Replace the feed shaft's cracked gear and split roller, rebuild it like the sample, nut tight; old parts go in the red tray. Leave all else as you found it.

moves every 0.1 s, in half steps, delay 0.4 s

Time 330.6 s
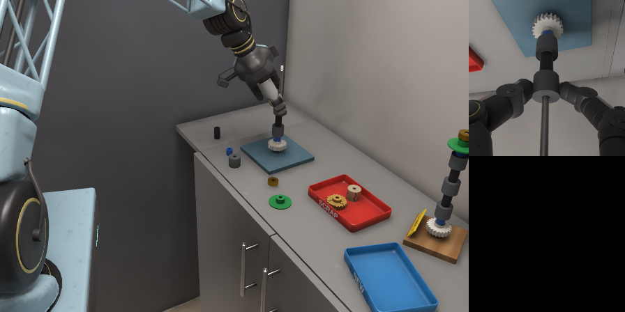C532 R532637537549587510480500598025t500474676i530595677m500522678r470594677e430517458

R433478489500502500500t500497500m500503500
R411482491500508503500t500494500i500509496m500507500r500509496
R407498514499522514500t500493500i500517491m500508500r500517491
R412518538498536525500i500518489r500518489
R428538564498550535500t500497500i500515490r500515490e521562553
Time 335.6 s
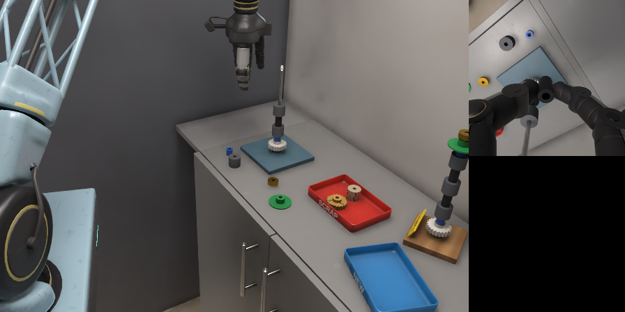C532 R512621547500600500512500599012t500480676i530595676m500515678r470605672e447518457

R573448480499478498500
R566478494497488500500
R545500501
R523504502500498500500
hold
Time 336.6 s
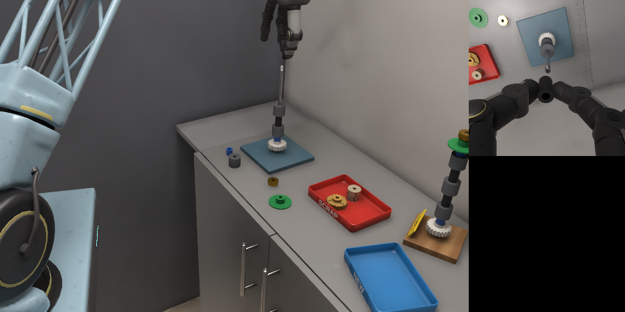C532 R535598538500600500480500598012t500480676i530595676m500515678r470605672e461514450

R497504500
R494508500500502500500
R492508499
R493508501
R494510500
R497510500
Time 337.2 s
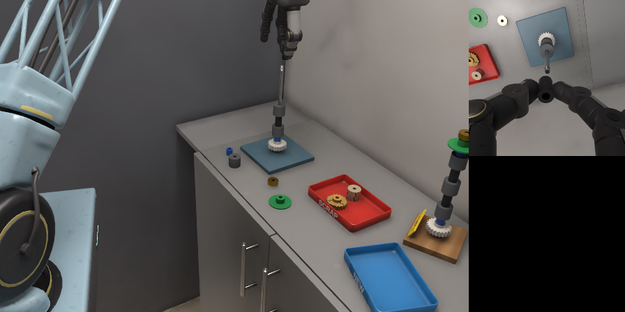C532 R535599538500600500480500598012t500480676i530595676m500515678r470605672e461514450

R499510498
R499510498
R499512498
R500512500
R500512500
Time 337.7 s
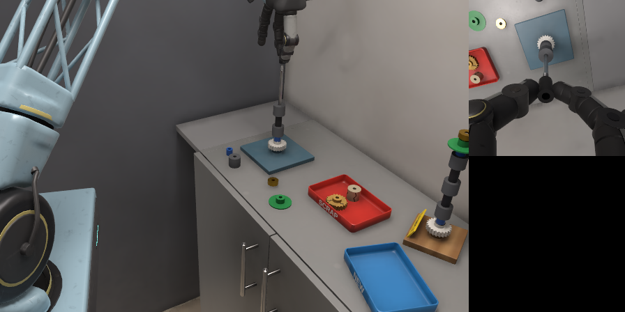C532 R533601538500600500480500598012t500480676i530595676m500515678r470605672e460514450

R500510500
R499506498
hold
hold
hold
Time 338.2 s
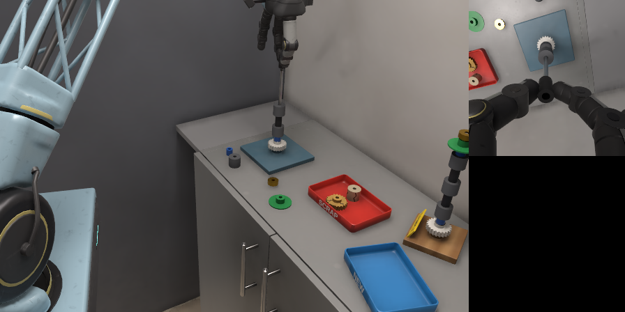C532 R533604538500600500481500598012t500480676i530595676m500515678r470605672e460514450

R502520499
R502542499
R500564500
R500570500
R500574500e500520518
R502574499e500522518
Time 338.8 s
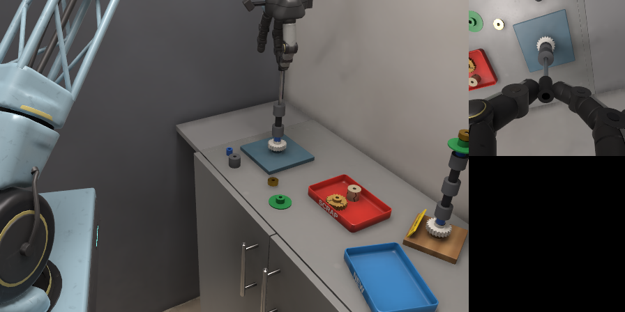C532 R533607538500600500480500598012t500480676i530595676m500515678r470605672e460515450

R500564500e500520516
R500546497
R499524498
hold
hold
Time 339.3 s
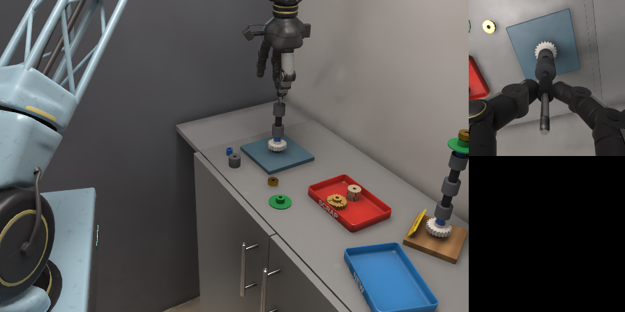C532 R533625538500600500481500598012t500480676i530595676m500515678r470605672e461519454

hold
hold
Rt500505498i500499500m500492497r500502499
R502500499t500502499i500499500m500497499r500501500
Rt500499500i500501500m500501500
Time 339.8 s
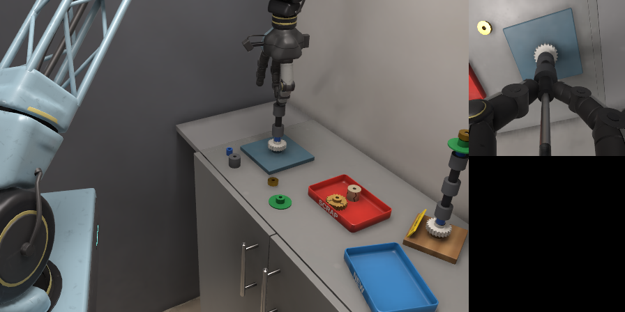C532 R533630538500600500480500598012t500480676i530595676m500515678r470605672e461521456

R497500500i500501500
R482492497t500499500m500501500
R461484491t500499500
R432480484500496500500t500497500i500502499m500503500r500502499
R409486480500490500500t500493500i500513493m500508500r500509494
R410516474500470500500t500490500i500519489m500511500r500512492e452456475
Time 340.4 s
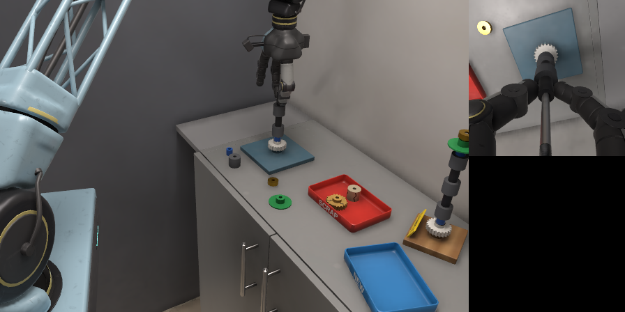C532 R533630538500600500480500598015t500479676i530596676m500517679r470605672e461521456

R424552470500450500500t500488500i500519488m500512500r500508494e472472482
R443584467498432501500t500488500i500516489m500512500r500511491e497490490
R456596467497424500500t500490500i500512491m500510500
R463600469500424500500t500494500r500510492
R470598473500434500500i500504497r500509492
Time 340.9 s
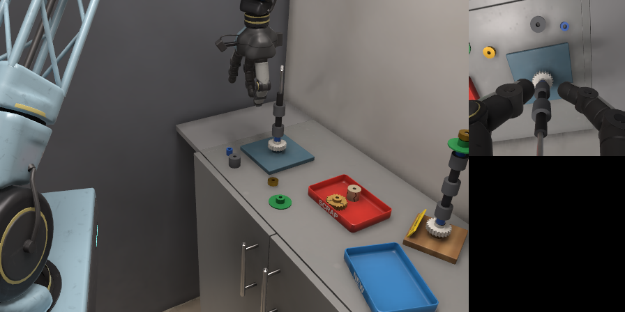C532 R515629533500600501467500595030t500472676i530609669m500525678r470613667e452511450

R482582481500456500500r500505496
R491560492500480500500r500504497
R496532498
Ri500502498
hold
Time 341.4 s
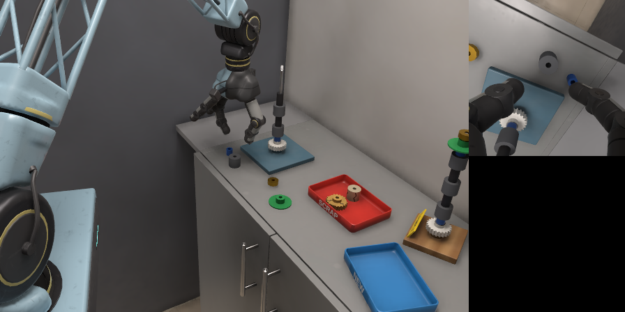C532 R505653526500600500419500559052t500461676i530624658m500536679r470622660e455512449

hold
R502500499500500500500
R500512500t500504500i500502498m500495500e496506508
R499532498t500505500m500494500e500516516
R499550498t500505500e505524522
R499552498t500506500m500494500e508526519
R500538500t500505500m500494500
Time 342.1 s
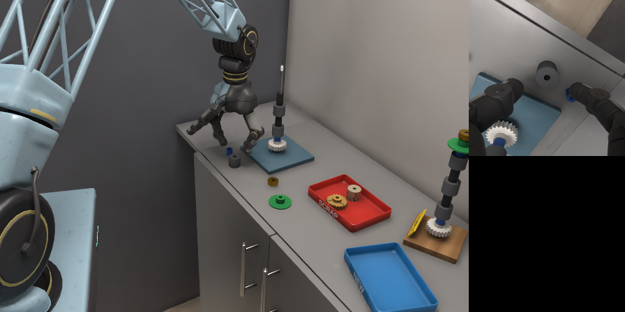C532 R504659525500600500417500556052t500461676i530623659m500536679r470624658e457514451

Rt500505500m500494500
Rt500505500m500494500
Rt500505500m500494500
Rt500505500m500494500
Rt500505500m500494500
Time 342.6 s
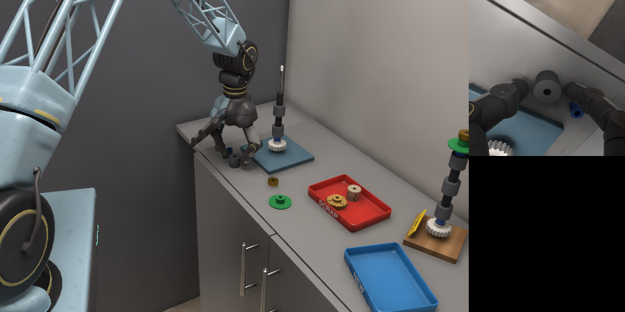C532 R504669525500600500417500555038t500467676i530622660m500528679r470624658e458520456

Rt500502499m500496498
Rt500505498i500500499m500491496r500498501
Rt500507497i500495504m500488495r500493506
Ri500492506m500489496r500490508
Ri500493505r500492506
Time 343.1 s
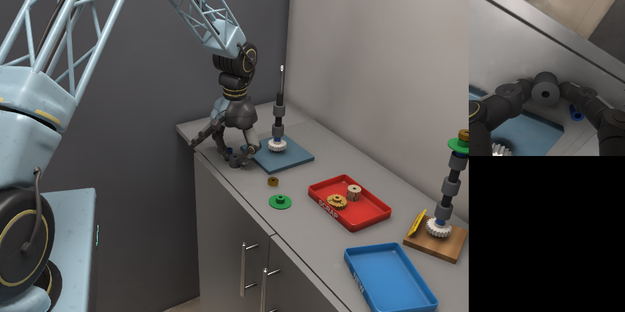C532 R504670525500600500417500555027t500473676i530622660m500522679r470624658e458520456

R499496498i500495503r500494505
R499478498i500499501m500489496r500497502
R502454499
R507424502500504500500i500503498r500498501
R512404505500508500500r500497502
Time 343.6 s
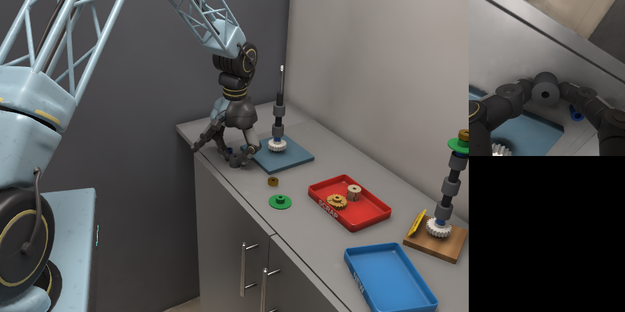C532 R504670525500600500417500555025t500473676i530610669m500521678r470612667e458520456

R520390512500516500500e481462469
R527388514500520500500i500501499r500496502e482468476
R530392514498524501500r500498501e488474479
R533392514500524500500e493478480
R534392513500524500500r500497501e494484481
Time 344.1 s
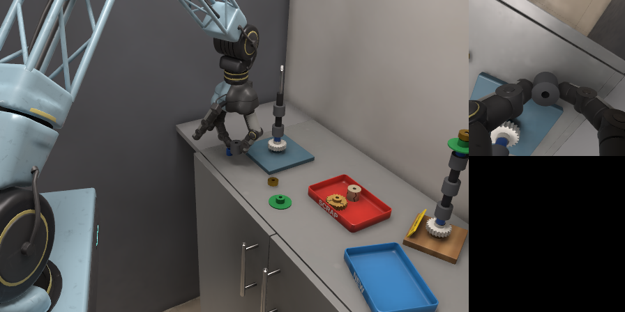C532 R505657525500600500418500558025t500473676i530607671m500521678r470607670e456513450

R533390514500526500500e496486485
R534392513498528501500e498488488
R536394511498532501500r500495502e502492493
R543398516500540500500e506502500
R549406521500548500500r500495502e513514510
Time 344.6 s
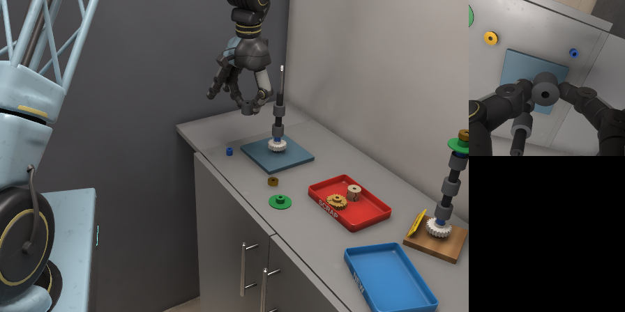C532 R512629529500600500431500572025t500473676i530603673m500521678r470604672e453506444

R564432527500552500500e528534526
R576462530500548500500e541550539
R573492525500534500500e544552536
R557506517e538542526
R532508507500504500500
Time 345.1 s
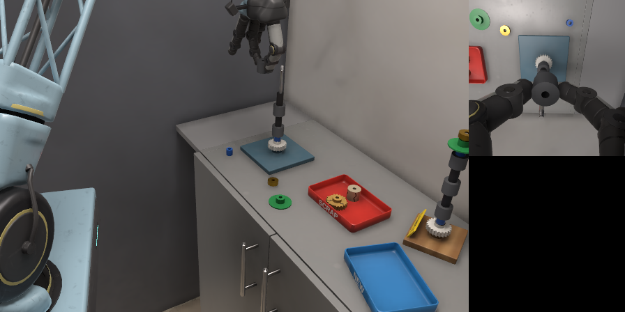C532 R522603533500600500457500590025t500473676i530603674m500521678r470597675e454506443

hold
R500502500
hold
hold
hold
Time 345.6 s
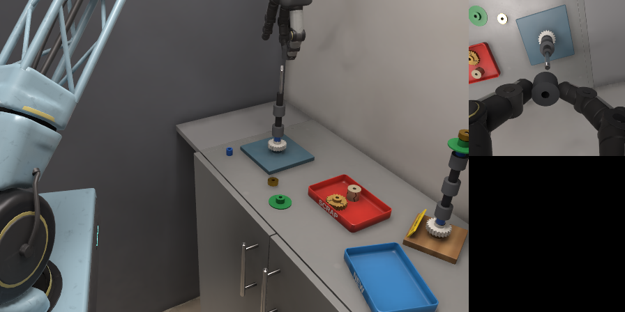C532 R537599538500600500480500598025t500473676i530603674m500521678r470596676e463516450

hold
R499500498
R496502498
R490504498
R489504499
R489506499
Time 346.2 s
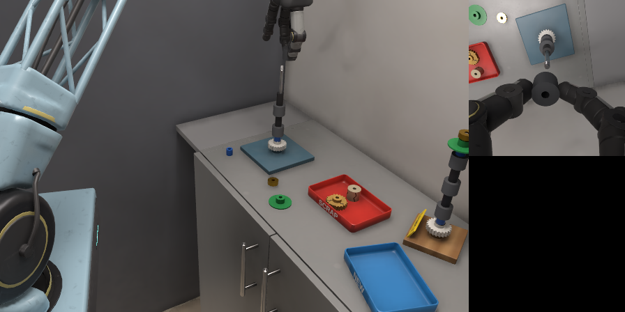C532 R537599538500600500480500598025t500473676i530603674m500521678r470596676e463516450

R490506498
R490508498
R490506498
R493508498
R496510498
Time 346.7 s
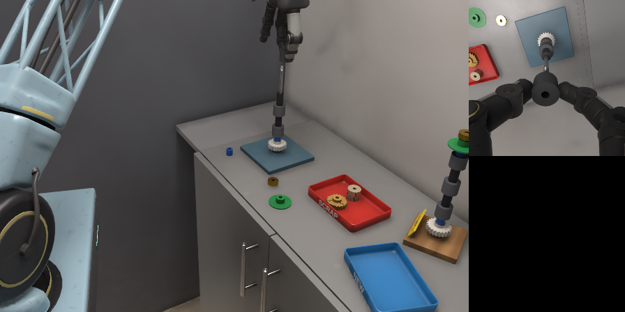C532 R535600538500600500480500598025t500473676i530603674m500521678r470596676e462515450

R499512498
R500512500
R502512499
R502510499
R502508499
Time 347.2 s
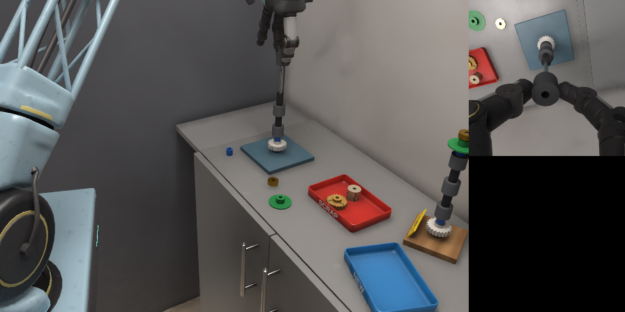C532 R533602538500600500480500598025t500473676i530603674m500521678r470596676e460514450

hold
hold
hold
R499518498
R499540498
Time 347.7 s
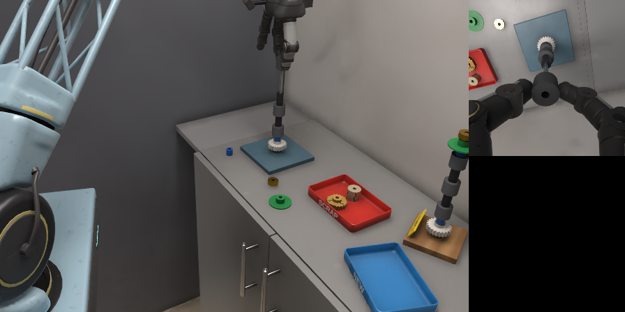C532 R533605538500600500480500598025t500473676i530603674m500521678r470596676e461515450

R500562500
R500566500
R500558500
R499544498e496510511
R500524500
hold
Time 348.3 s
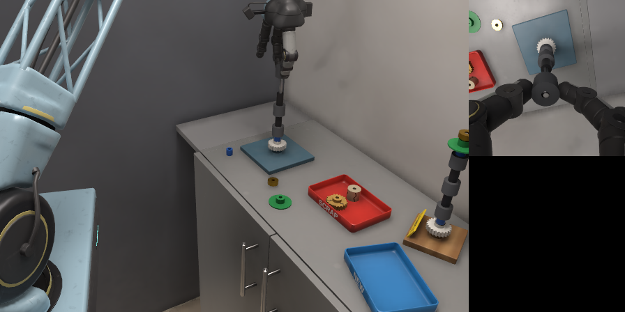C532 R533611538500600500480500598025t500473676i530603674m500521678r470596676e461516451

hold
hold
hold
Rt500504499i500503498m500495498
R502500499t500499500i500501500m500499500
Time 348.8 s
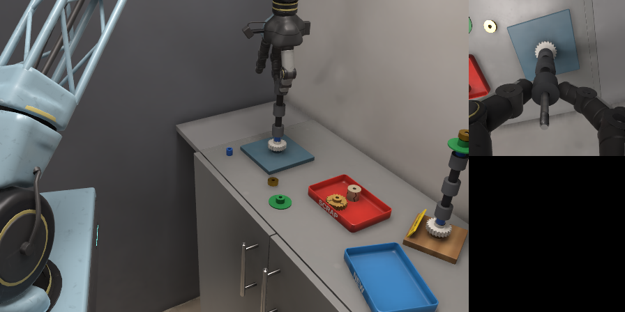C532 R533622538500600500480500598025t500473676i530603674m500521678r470596676e461519454

Rm500501500
R497500500t500499500
R483492496t500499500m500501500
R464484491t500498500m500501500r500502499
R434480487t500494500i500503498m500506500r500505498
R413486484t500492500i500512492m500509500r500515492
R410514490t500494500i500516488r500517490
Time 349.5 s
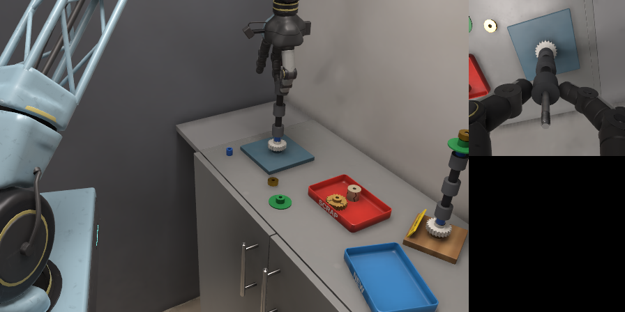C532 R533622538500600500480500598028t500472676i530603673m500523678r470596676e461519454

R421546496500500500500t500498500i500516488r500516490e456488501
R440580506i500510492r500515490e469512519
R452596512i500509492r500511491e481526530
R461602512i500505495r500508493e490534535
R462602514i500503497e493536535
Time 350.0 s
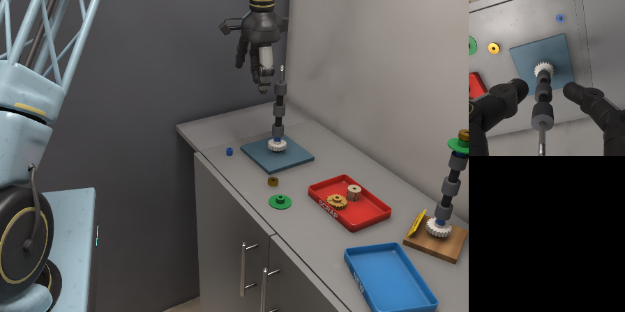C532 R517620535500600500480500598042t500465676i530613667m500531678r470607670e452510449

R463600513i500505496r500503498e494538534
R468596509i500505496e496538532
R481580506e499534527
R491556502e503526519
R497530500
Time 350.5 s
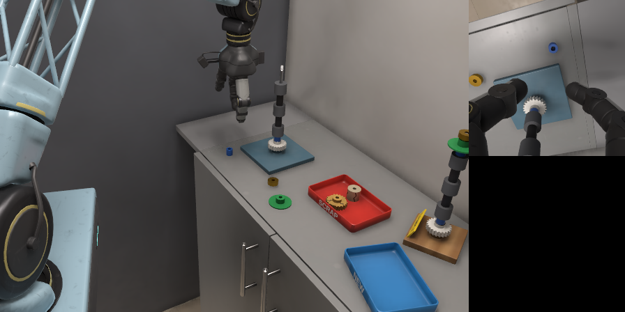C532 R505643538500600500480500598044t500465676i530620661m500532679r470623658e446516456

hold
hold
hold
R502522499t500503500m500496500
R500544497t500505500m500494500
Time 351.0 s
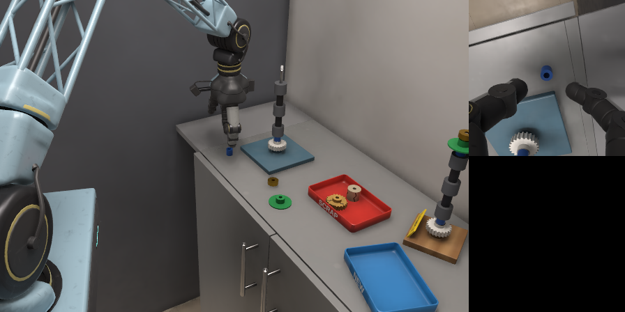C532 R500660539500600500480500598044t500465676i530624658m500532679r470625657e446524462

R499556498
R500546500t500505500m500494499
R500526500t500505500m500494499
Rt500505500m500494500
Rt500505500
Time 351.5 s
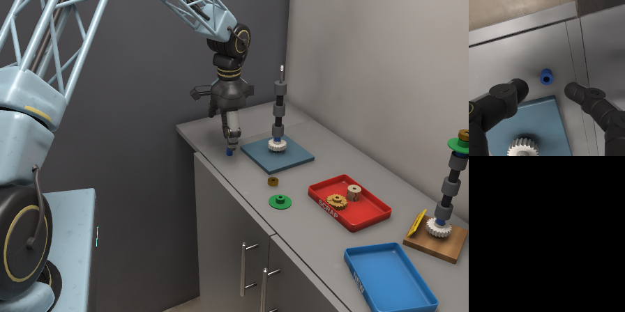C532 R500663539500600500480500598041t500466676i530623658m500531678r470625657e447526463

R499498498t500505500m500496500
Rt500505500m500495500
Rt500505500m500495500
Rt500505500m500495500
Rt500504500m500495500
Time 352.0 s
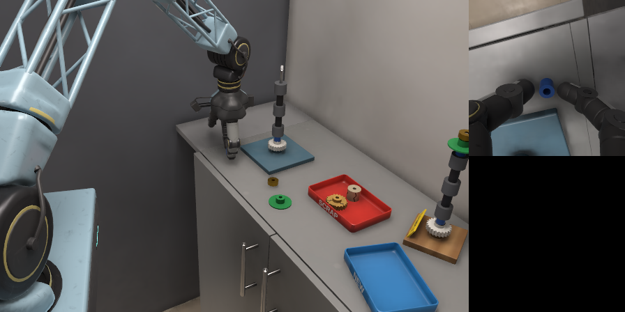C532 R500671539500600500480500598026t500473676i530623658m500522678r470625657e448529465

Rt500501500m500498499
Rt500503499i500499500m500493497r500498501
Rt500506497i500495504m500489495r500494505
Ri500492507r500492507
Rt500507497i500492506m500489496r500492506
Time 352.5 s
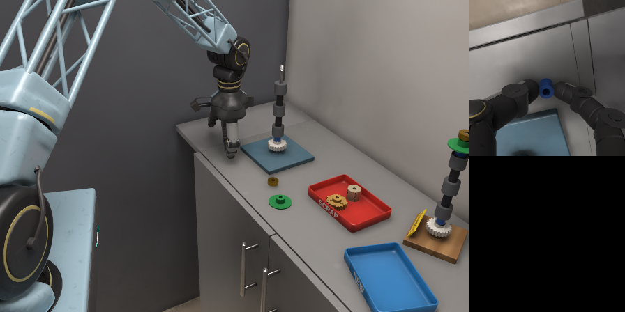C532 R500671539500600500480500598014t500480676i530623658m500517679r470625657e448529465

R500486500t500506498i500494504r500492506
R500462500i500495503r500492506
R507430499500498500500i500494504r500492505e490466479
R519404497500496500500i500492505r500492505e494456471
R534390497500494500500r500492505e504454465
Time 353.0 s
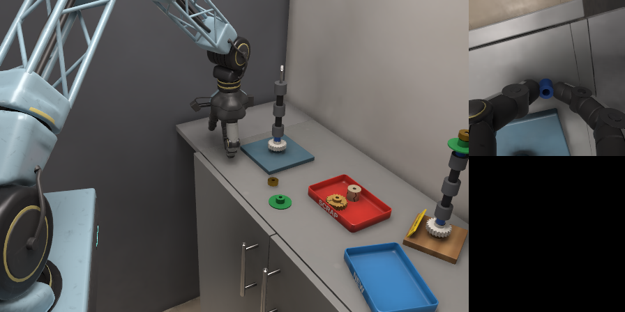C532 R500671539500600500480500598012t500480675i530615665m500516678r470619662e448529465

R546386495500492500500r500492504e514460464
R551388496498490501500e518466466
R550388497498492501500i500498501r500495502e518470469
R547388497r500495502e515474471
R541384496500502500500e511474473
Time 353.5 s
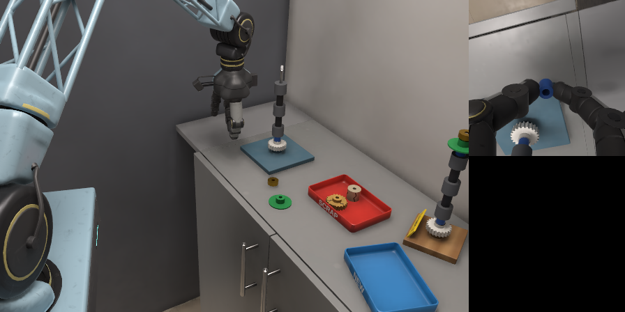C532 R502656539500600500478500598012t500480675i530605672m500515678r470606671e447520459

R540384495500506500500i500498501r500496502e511478475
R545384494500508500500e515480477
R552396493500508500500e521492485
R563408494500508500500
R568436497498506501500
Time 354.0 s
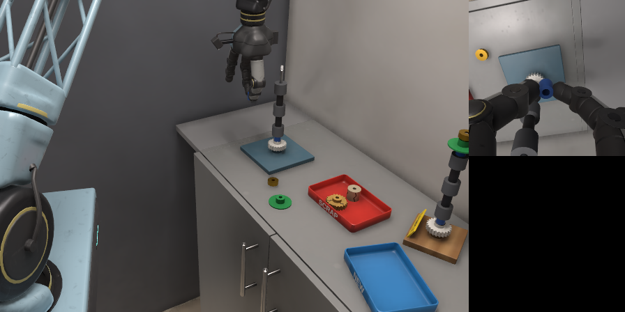C532 R515625538500600500473500596012t500480675i530601674m500515678r470597675e451512451

R566470504498504501500
R548498507
R522506505
hold
R499500498
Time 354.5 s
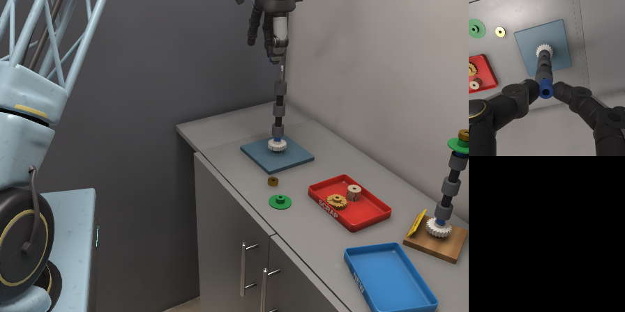C532 R527602537500600501479499598012t500480675i530600674m500515678r470594676e457511448

hold
hold
hold
hold
R497504500
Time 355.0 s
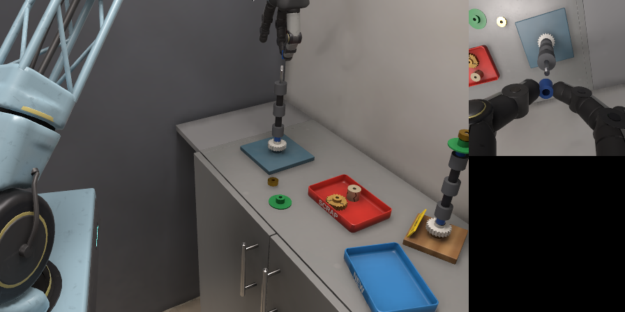C532 R535600538500600500480500598012t500480675i530600674m500515678r470594676e462514449

R494506500
R493508498
R493508498
R494510500
R494512500
R497512500
